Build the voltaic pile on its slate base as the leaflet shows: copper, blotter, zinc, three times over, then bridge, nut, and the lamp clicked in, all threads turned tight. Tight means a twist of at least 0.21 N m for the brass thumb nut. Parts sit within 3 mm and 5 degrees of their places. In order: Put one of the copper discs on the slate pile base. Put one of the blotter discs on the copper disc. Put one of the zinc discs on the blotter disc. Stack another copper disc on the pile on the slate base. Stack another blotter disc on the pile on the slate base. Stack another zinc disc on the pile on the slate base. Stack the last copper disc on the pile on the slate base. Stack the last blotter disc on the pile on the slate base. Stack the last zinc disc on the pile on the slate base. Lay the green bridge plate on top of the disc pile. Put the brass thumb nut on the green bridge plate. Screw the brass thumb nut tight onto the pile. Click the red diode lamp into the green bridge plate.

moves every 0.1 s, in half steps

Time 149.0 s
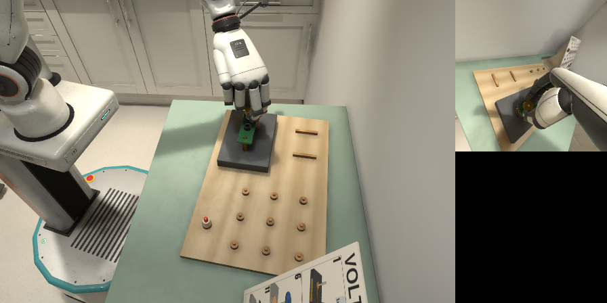C550 R508641405500600501529500404024t521545676i534590678m509590678r486557592l470556583e395535423

R501500498500596500500r500500496l501500496
R500500500499594502500t501508498r500500496l501501496
R500500500500594503500
R500500497502592501500t501504499i500498499m500498499r500500499l501500500
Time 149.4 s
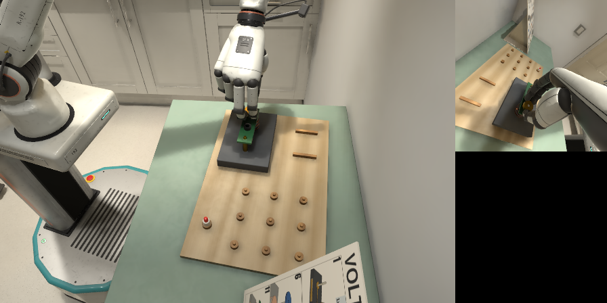C550 R508641405500600500461500408023t521545676i534589678m509590678r486557587l470557578e414548426

R500500497502592501500t500499500i499500500m500500499r500500502l500499502
R498498499502568501500t500499500i500501500m500501500
R498494499502498501500t500498500i500502500m500502500r500500502
R496490499502438501500l500500501
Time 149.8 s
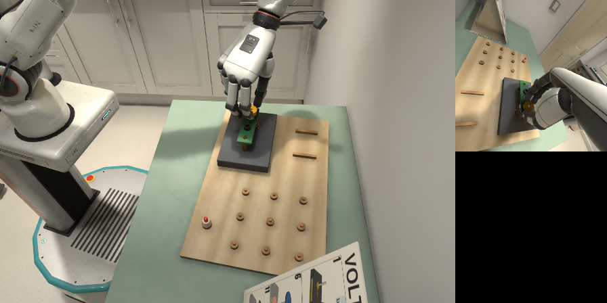C550 R509640405500600500441500419028t521542676i534591678m509592678r486557590l470556581e424557424

R494490501500414500500
R496494499498406499500
R496496499498406499500i500501500r500500501l500500501
R494498501498406499500t501499500r500500502l501500502
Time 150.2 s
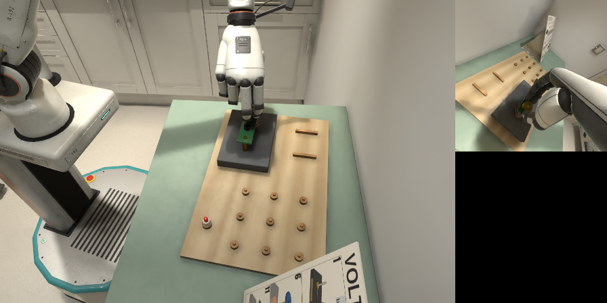C550 R508640405499600500507500400029t521542676i534592678m509592678r486557591l469556582e407542425

R494502501500406497500t501503500i500496500m500496500r499500503l501500503
R494502501501406498500m500495500
R493502500501420498500i500495500m500501500
R496498499501486496500t500499501i499499500m500499500
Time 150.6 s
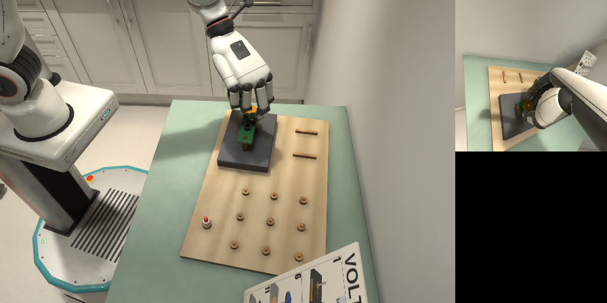C550 R507641404499600500562501421026t521544676i535590679m509591678r486557593l470556584e390533421

R500498500501556496500t500502500i499497499m500497499r500500499l500500499
R503500500500588497500t501506498i499495498m500494498r500500496l500500496
R501500498500594500500t501509497i499494498l501500496
R498500499502594501500r500500496l501501496
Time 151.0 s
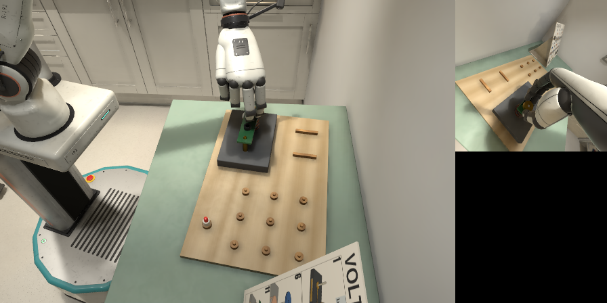C550 R508641405501600500503500400024t521544676i534589678m509590678r486557590l470556581e402539424

R498500499502594501500t501509498m499494498r500501496l501501496
R498500499500596500500t500506499i499497499m500496499r500500498l501500498
R500500497502592501500t500502500i500499500m500499500r500500501l500499501
R500500497502588501500t500499500i500501500m500501500r500500503
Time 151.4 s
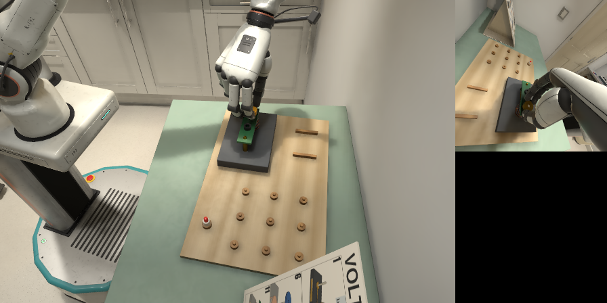C550 R508640404501600500439500421025t521544676i534589678m509590678r486557588l470556579e420553425

R498500499502562501500t500499500i500501500m500502500l500500502
R497502500502528501500t500499500i500502500
R497500500
hold
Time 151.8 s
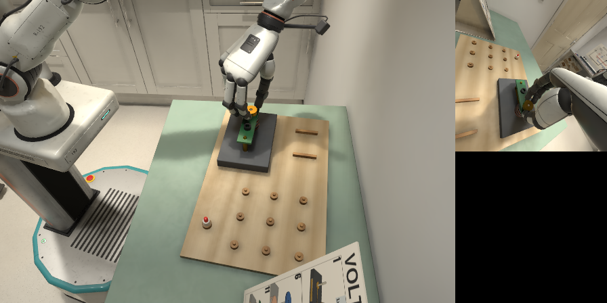C550 R509641405500600500424500435028t521542676i534592678m509592678r486557590l469556580e428561423

R498498499502498501500
R497496498500472500500
R497492498500436500500i500499499
R494488501500416500500
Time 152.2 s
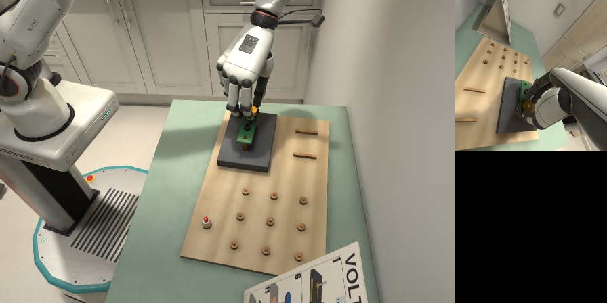C550 R509640404499600501448500415028t521542676i534591677m509592678r486557590l469556580e423556425

R494490501498408499500i500501500m500501500r500500501l501500501
R496494502498406499500
R496498502498406499500
R496500499500408497500t500501500i499500500m500497499r500500504l500499503
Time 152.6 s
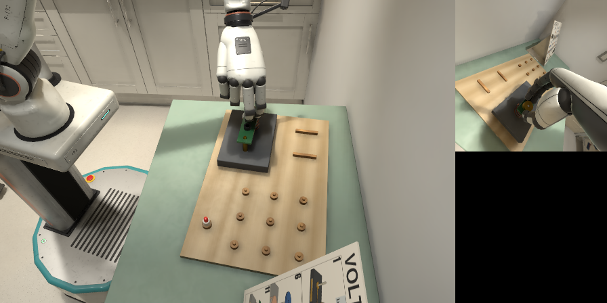C550 R508640405498600500516500401029t521542677i534592678m509593678r486557591l470556581e404540425

R493502500500408497500t500505500i500496500m500494499
R492502501500406497500
R494500501500448497500t500499500i500496500m500501500
R497498500502524497500t500502499i499499499m500498499r500500499
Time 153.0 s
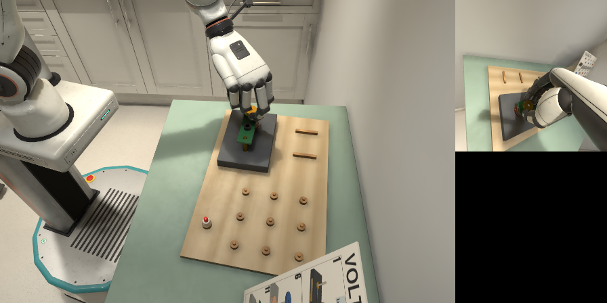C550 R508641405499600500558500419026t521544677i534590678m509591678r486557594l469555584e390533421

R500500500502576497500t500506498i499497499m500496499r500500497l501501498
R501498498501594498500t501510497i499496498m499494498r500500496l501501496
R500498500500596500500i499496499r500500496
R500500500499596502500r500500496l501501496
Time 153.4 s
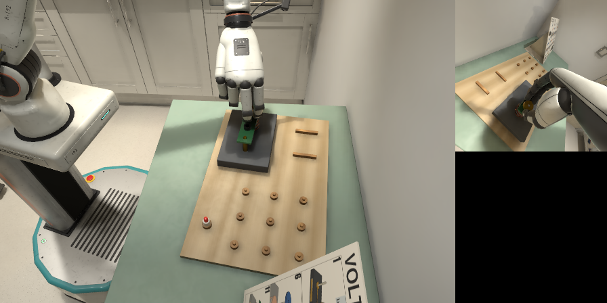C550 R508641405501600500494500400023t521545676i534590677m509590678r486557590l470556580e405540425

R500500497500594503500
R500500497502594501500t500504499i500498499m500498499r500500499l500500499
R500500497502590501500t500499500i501500500m500501500r500500502l500499502
R498498499502564501500i500501500
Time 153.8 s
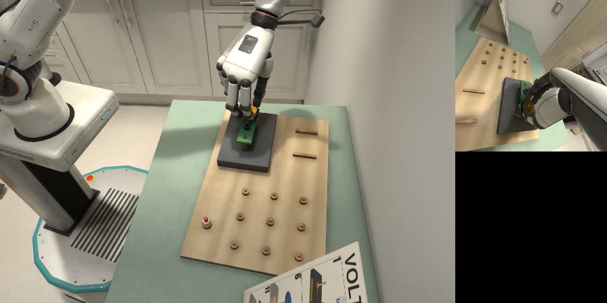C550 R509641405500600499434500425025t521544676i534590678m508591678r486557589l470556580e423556425

R497494498502500501500t500499500i500502500m500502500
R496490499502438501500
R494488501500410500500i500501500
R494492501498406499500i500499500
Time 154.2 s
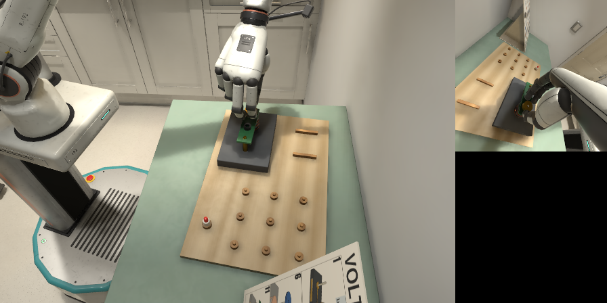C550 R508640405499600500472500404028t521543676i534592677m508593678r486557590l470556581e416549425

R496498499498406499500t500499500r500500501l500500501
R494500501500406500500
R494502501500406500500t500503501i500498501m500496500r499500504l500500504
R494502501500408497500t500499501i500501501m500495500
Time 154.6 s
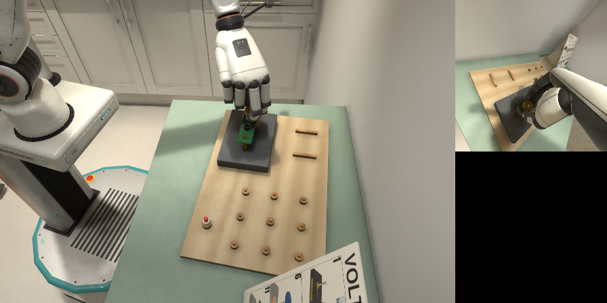C550 R508641405498600500541501409026t521544677i534591678m508591678r486557593l469556583e398536423

R493502500501420496500m500495500
R494498501501486496500t501503499i499498499m500500499l501500500
R500496500501556496500t501508498i499495499m500498499r500501497l501500498
R503498502501588498500t501511497i499493498m500497498r500500496l501501496
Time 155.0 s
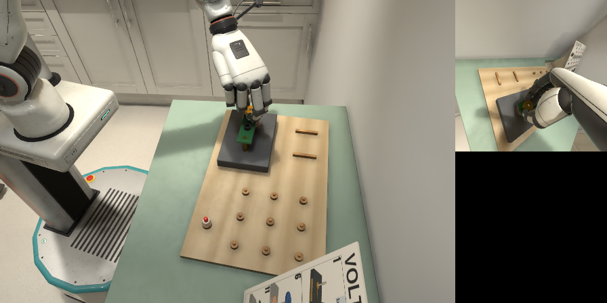C550 R508641405500600500538500407024t521545676i534590678m508590678r486557592l470556583e393534422

R503498500500596500500r500500496
R501498498500596500500t502509498m500495498r500500496l501501496
R500498497500594500500r500500496l501501497
R500498497502594501500t502506499i499497500m500497499r500500498
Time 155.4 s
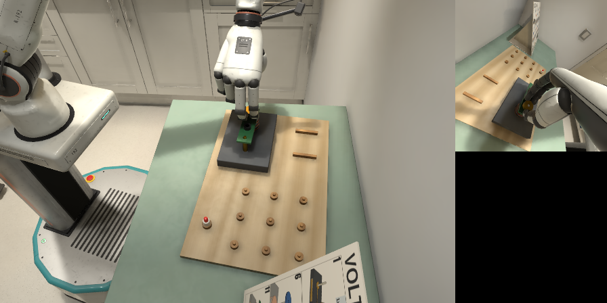C550 R508641405501600500468500405023t521545676i534590678m509590678r486557587l470557578e412546426

R500500497502590501500t500502500i500499500m500499500r500500501l500500501
R500500497502584501500t499500500i500501500m500501500r500500503l500499502
R498498499502536501500t500499500m500502500
R498492499502464501500t501498500i500502500m500502500l500500501
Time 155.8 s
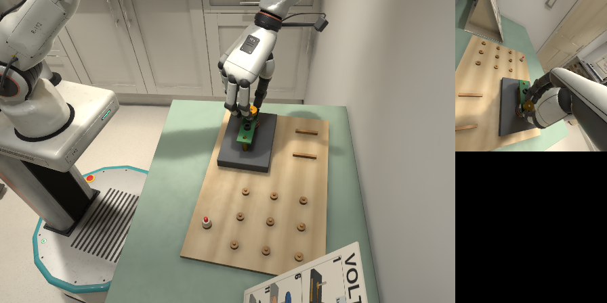C550 R509641405500600500435500424027t520544677i534591678m509592678r486557590l469557580e425559424

R494488501500420500500
R494490501500408500500
R494496501500406500500t500499500r500500501l501499501
R496498499498408499500r500500502l501500502
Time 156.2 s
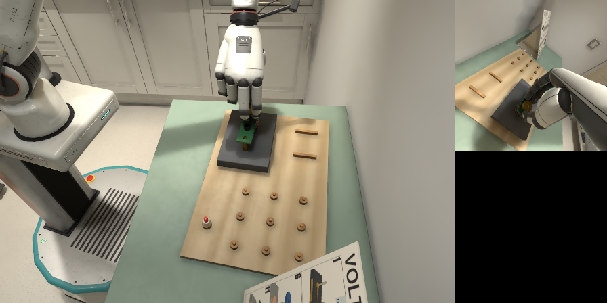C550 R508640405499600501498501400029t520542677i534592678m509592678r486557590l470556581e409543425

R496500499498408499500t501503500i500497500m500498500r500500504l501499504
R494502501500406497500t501506500i500494500m500495500
R493502500500408497500i500494500m500495500
R493500500t501502499i499498499m500499499
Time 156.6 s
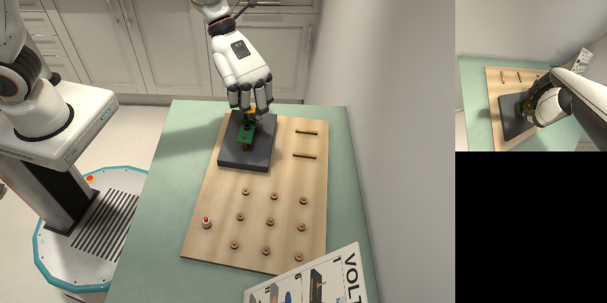C550 R508641405498600499561500420024t522545677i535590679m509590679r486557594l470556585e392533422

R497498500501524496500t500505498i499497498m500498498r500500497l500500498
R501500498502576497500t500508497i498494497m500496497r500500496l501500496
R501498498501594498500t500508498m500495498r500500496
R501498498500596500500t501508498i499495499r500500496l501501496
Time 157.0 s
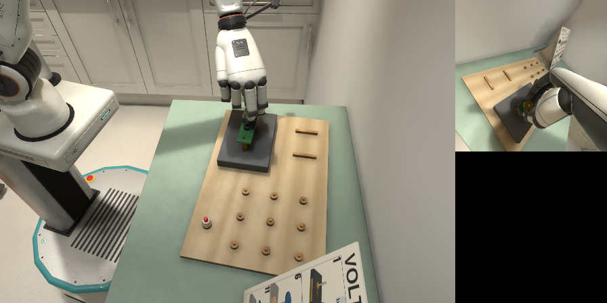C550 R508641405500600500512500401023t520546676i534590678m509590677r486557590l470556581e400538424

R500498497500594500500r500500496l501501496
R500498497500596500500m500496499l500500498
R500498497502596501500t501504499i500498499m500498499r500500499
R500500497502590501500t501500500i500500499m500501500r500500503l500499502
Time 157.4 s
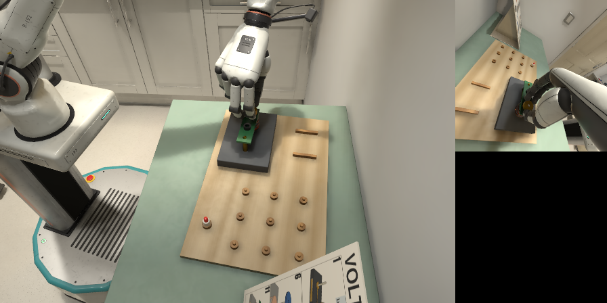C550 R509641405501600500445500416024t520545676i534589678m509591678r486557587l470556578e419551425

R498498499502566501500t500499500i500501500
R497494500500498503500t501499500i499502500m500501500r500500502
R496490499500440503500t500499500i499502500m500501500
R494490501500414500500
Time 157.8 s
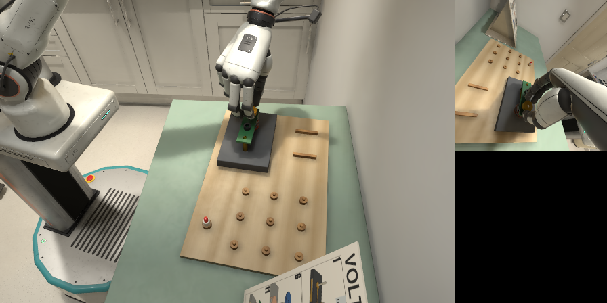C550 R508640405499600500455500411028t520543676i533592678m509593678r486556589l470556580e421553425

R496494499500408500500t500498500l500500501
R496498499500406500500t501498500m500499500r500500502l500500502
R496500499500406497500t501498500r500500503l500500503
R494500501500408497500t501505500i500497500m500496500r499501504l501500504
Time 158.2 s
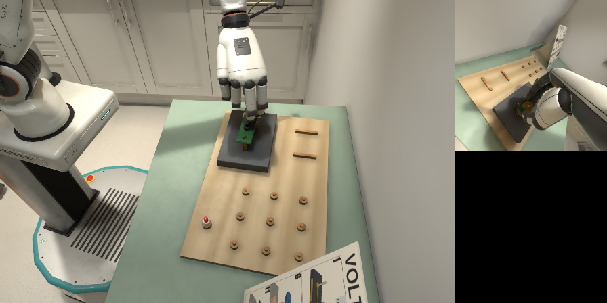C550 R508641405499600500525500403030t521541676i533592678m509592678r486556592l469555583e402539424

R493500500500406497500t501505500i500496500m500495500
R493500500500420497500t500504500i500499500m501500500
R494500501501486496500t500501499m500499499
R500498500502556497500t500504498i500497499m500497498r500500498l500500498
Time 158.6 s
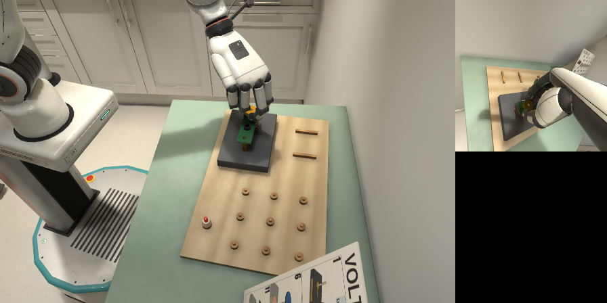C550 R507641405500600500553500415026t521545676i534592678m509591678r486557594l470556585e390533421

R503500500501590498500t501507498i499494499m499494498r500500496l501500496
R503500500500596500500t501508498i499495499r500500496
R501500498500596500500i499497499r500500496l501501496
R500500497500594500500r500500496l501501496
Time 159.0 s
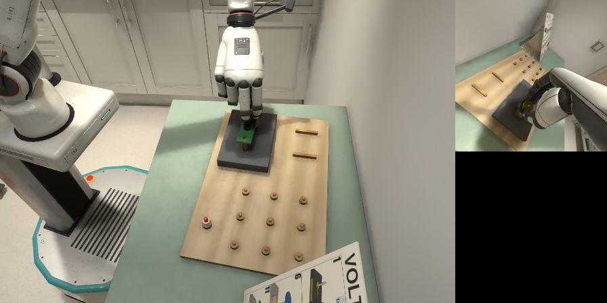C550 R508641405501600500486500401024t520545676i534590678m508590678r486557589l470556580e407542425

R500500497502596501500t502506499i500498500m500497499r500500498l501500498
R500500497502592501500t501502500i500499500m500499500r500500501l500499501
R500502497502588501500t501499500i500501500m500502500r500500503l500499502
R498504499502564501500t501498500m500502500l500500502
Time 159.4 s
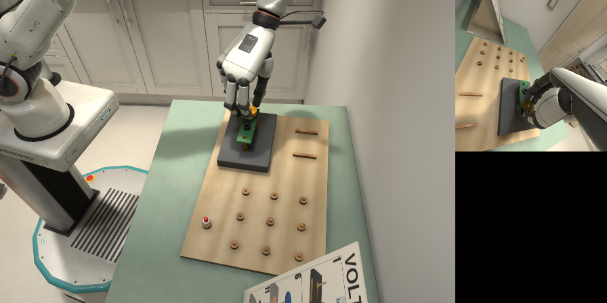C550 R508640405501600500433500425025t519544676i534591678m509591678r486557589l470556580e424557424

R498504499502528501500i500501500
R498500499502506501500m500501500
hold
hold
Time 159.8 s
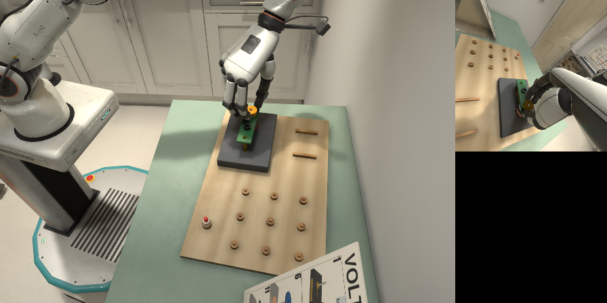C550 R509641405500600500425500434028t520543676i534592678m509593678r486557590l470556581e428562423

R497494498500462500500
R495490496500424500500
R494486501500410500500
R496490499498406499500
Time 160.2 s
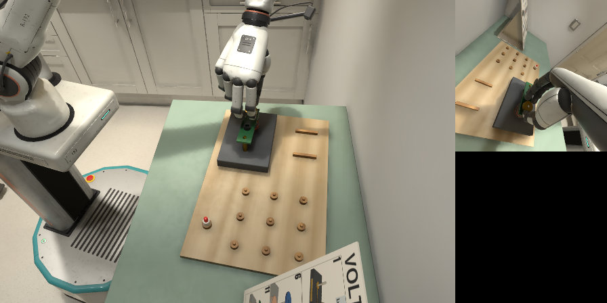C550 R508640404499600501468500405028t520543676i534592678m508593678r486557590l470556581e417550425

R497496500498406499500t499500500
R494500501498406499500
R494502501500406497500t501498501i500496500m500497500r500500504l500499504
R494502501500408497500i500495500m500495500
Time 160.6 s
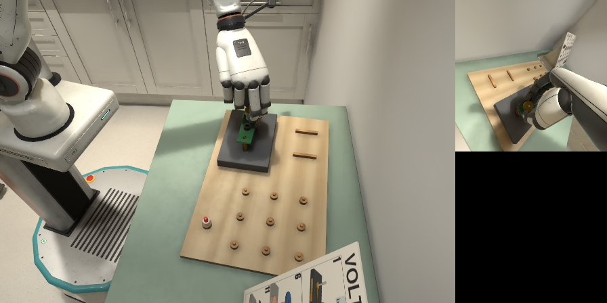C550 R508641405498600500538501408028t520541677i534590678m508591678r486557592l469555583e399537424

R492502501500410497500t501499500i500495500
R492498501500440497500t501503499i499499499m500500499
R494496501501476496500t501507499i499498499m500499499r500501497l501501498
Rt501510498i499495498m500497498r500500496l501501496
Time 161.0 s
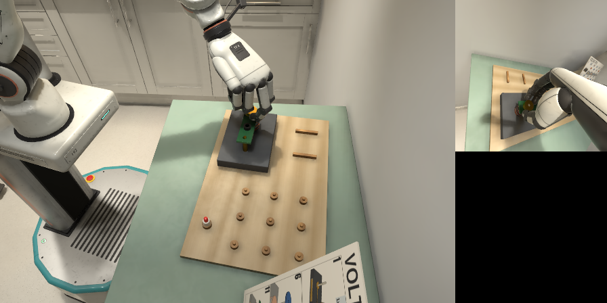C550 R508641405499600499569500427025t522544676i534591678m508590678r486557592l470556583e388532420

Ri499494498r500500496
Rt500508498i499493498m500495498r500500496l501501496
Rr500500496l501501496
Rr500500496
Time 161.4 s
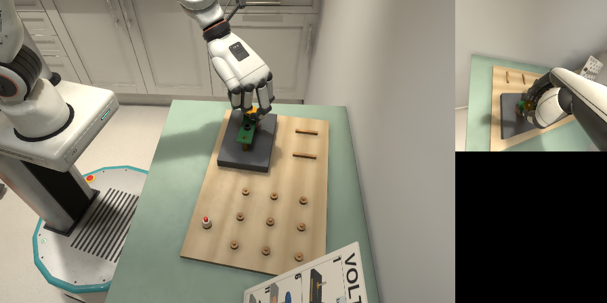C550 R508641405500600499568500427024t521545676i534590678m508590677r486557587l470557578e388532420

Rt501507498r500501496l500501497
Rt501509497i499493498r500501496l500501497
Rt502517495i498488497m500491497l500501497
Rt503526491i498484495m500486495r499501497l500501498
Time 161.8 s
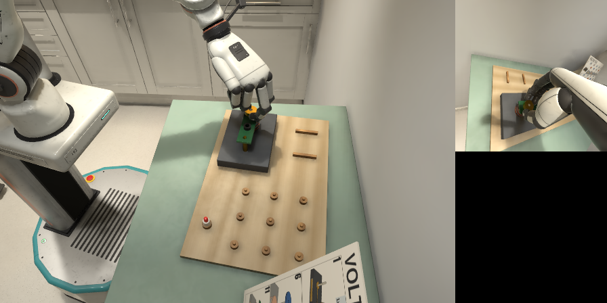C550 R508641405500600499568500427022t521546676i534590678m508589677r486558583l470558574e388532420

Rt503526491r499502498l500501498
Rt503526491i497484495r499502498
R500496500502518501500r500502498
R502496501502544501500r500502498
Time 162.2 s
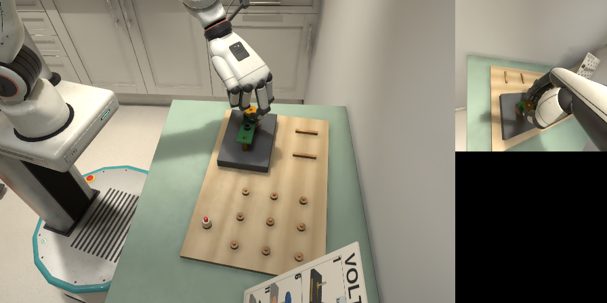C550 R508641405499600500560500420021t520546676i534589678m509589677r486560580l469559573e389532421

R502496501501556498500
R500496500501558498500
R500496497500560500500
R501496498499560502500t507527491i498487496m499486494
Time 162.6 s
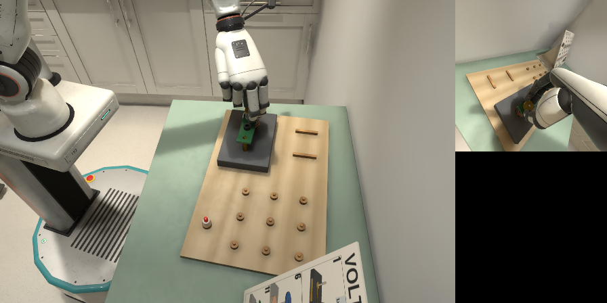C550 R508641405500600500522500402021t518546676i534587678m509589678r486561580l469559573e399537424

R500496497500560500500
R500496497500560500500
R500496497502558501500t509527491
R500496497502558501500
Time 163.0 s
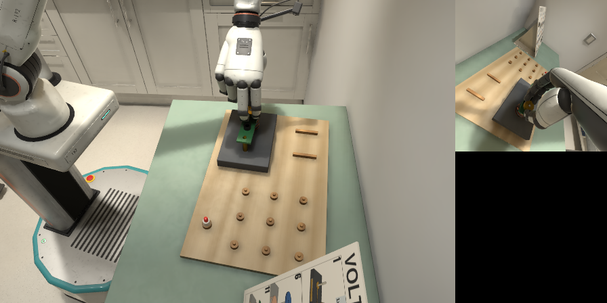C550 R509641405500600500479500402021t518546676i534587678m508589678r486561580l469559573e411545426

R498496496500540500500
R497496498500518500500
R497496498t510527491
hold
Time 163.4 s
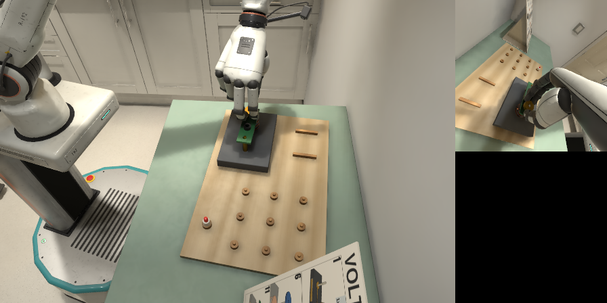C550 R509641405500600500467500406021t518546676i534587678m508589678r486561580l469559573e415549426

hold
Rt511527491
R497496498500504500500
R497496498500524500500
R498496496501552498500
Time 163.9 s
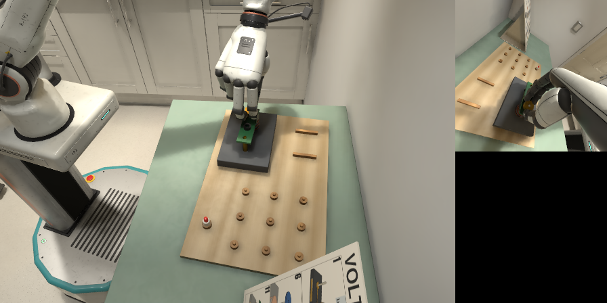C550 R509641405500600500464500407021t520546676i534587678m508589678r486561580l469559573e417550426

R498498496501566498500
R498498496500568500500
R498498499502544501500
R498498499502520501500t511528491i497488496
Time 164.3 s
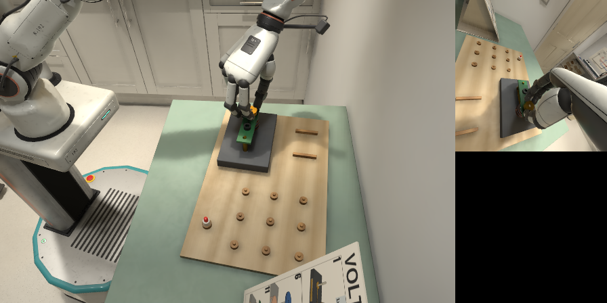C550 R509641404500600500426500432021t518546676i534586678m509590678r486561580l469559573e427561423

R496498499
Rt513528490m499484493
hold
hold
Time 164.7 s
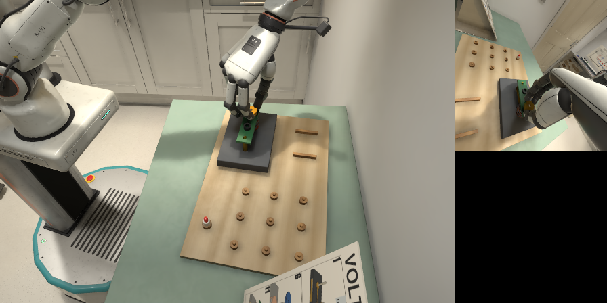C550 R509641404500600500425500434021t519546676i534586678m508590678r486561580l469559573e428562423

R496498499501494498500t508517495i498493497m500490496
R496498502501488498500t493501500i500499500m500499500
R496496502500490500500t491498500i501502500m500501500
R496498502t491497500i500502500m500502500
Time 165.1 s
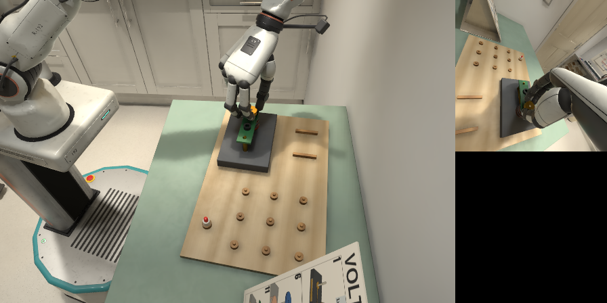C550 R509641404500600500429500429021t526546676i534586678m508591678r486561580l469559573e426560424

Rt494498500i500503500m500502500
Rt498498500m500502500
R496492499i500502500m500502500
R497486498m501500500
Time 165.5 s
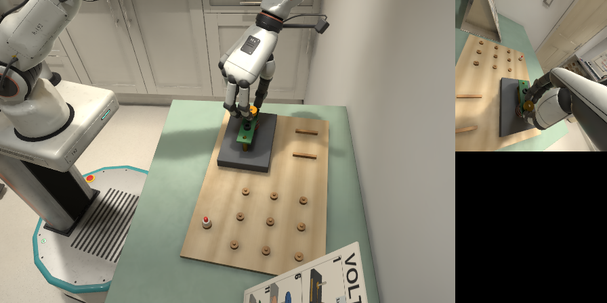C550 R509641404500600500430500429029t519542676i534590678m508594678r486561580l469559573e426560424

R498476499m500499500
R498468499t501497500i500504500m500501500r500497504l500499502
R497462498t502492500i500509500m500506500r500495505l501497508
R497464498r500498508l500499506
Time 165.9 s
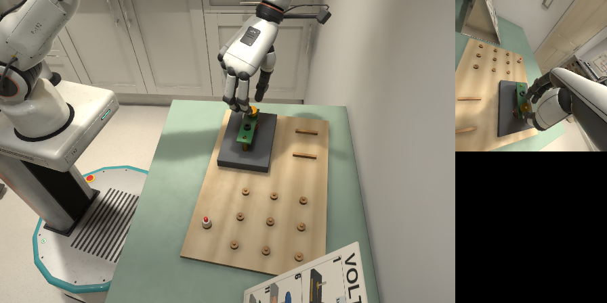C550 R509635404500600500430500429035t520538676i534595678m508595678r486558583l469557576e426559424

R497478498i499505500r500499505l500499503
R497494500t501498500r500500504l500500502
Rr500500503l501500502
Rr500500503l501500502
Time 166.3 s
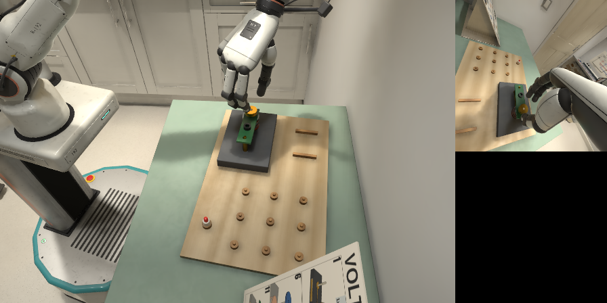C550 R509632404500600500430500429044t521534676i533600678m509599678r486557589l469556580e425559424

R497498498r500500503l501500502
Rr500500503l500500502
Rt500498501i500502501l500500502
Rt500488502i498514503m499487492
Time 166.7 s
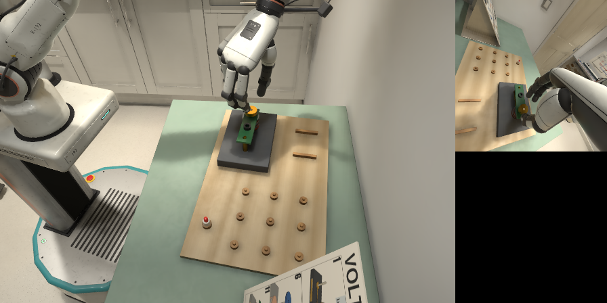C550 R509632404500600500430500429045t521533676i533600678m509599678r486557593l469557583e425559424

Rt500472503i495529503m499469469
Rt501462500i494540499m499468448l501499501
Rt501465497i492531496m499480444r500500501
Rt500479496i492519495m501493464
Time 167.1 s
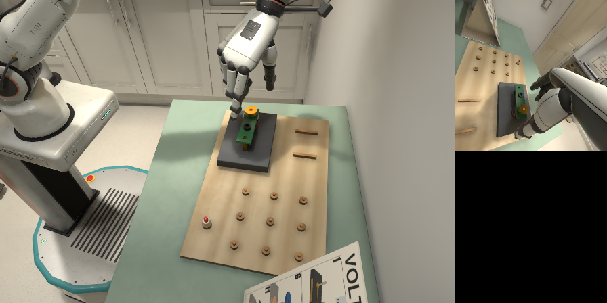C550 R509632404500600500430500429088t522493678i527642679m507563623r486557593l470556584e425559424

Ri495506497m502497487
Rm501500494
hold
Ri499501500
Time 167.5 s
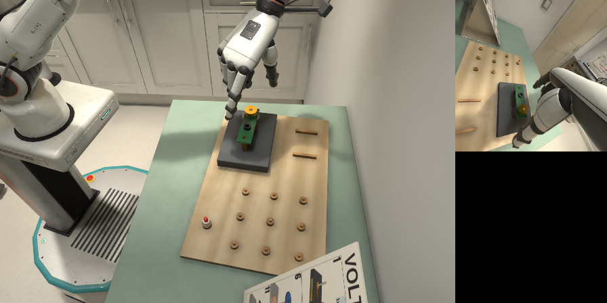C550 R509632404500600500430500429099t521485675i522648676m509562606r486557594l470556584e425559424

Rm500500499
R497498498t500502501i499489502
R495498494500498500500t500508501i500488502
R491496486500494500500t500512501i500490501
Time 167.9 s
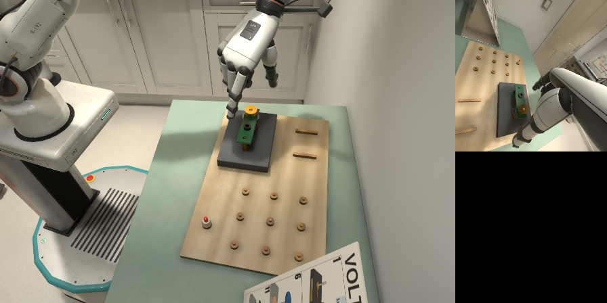C550 R509632404500600500430500429095t521486676i521641678m509562606r486557594l470556584e425558423

R488494476500488500500t500513501i500491500
R484494468500484500500i500488500
R479494458500482500500i500489500
R476494451498484499500t500503498i500488500
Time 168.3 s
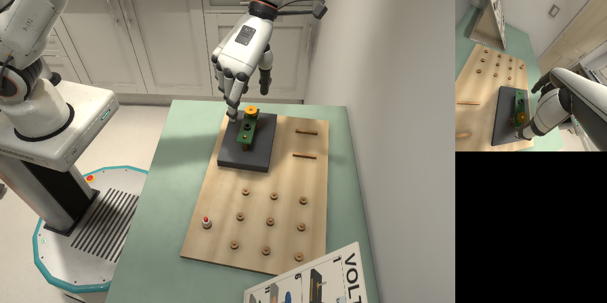C550 R506632397499600500438500421072t521500677i521625678m509562606r486557594l470556584e420552421

R474494444498484499500t500509499i500488500
R474494444500484500500t500511500i500488500
R474494441500482500500t500512500i500488500
R474496444500482500500t500512500i500488500
